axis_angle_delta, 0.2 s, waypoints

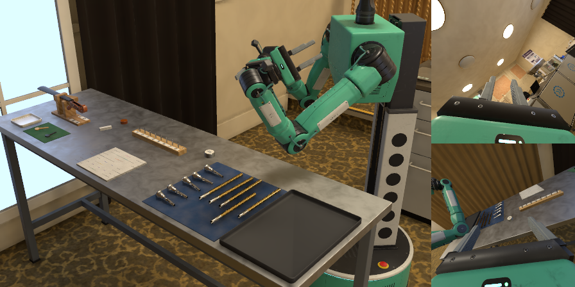R 507 -85 1092, 59 78 -22, 71 -63 -31, 110. L 369 534 1371, -88 -1 48, -43 46 -78, 35. Camera 706 1985 1782, -2 -90 -44, -100 3 -2

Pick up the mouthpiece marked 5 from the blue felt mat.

right position: 0.0 0.0 0.0; rotation: 0.41 -0.88 -0.23 0.1
left position: 2.7 -2.1 -0.3; rotation: 0.68 0.50 0.54 17.7
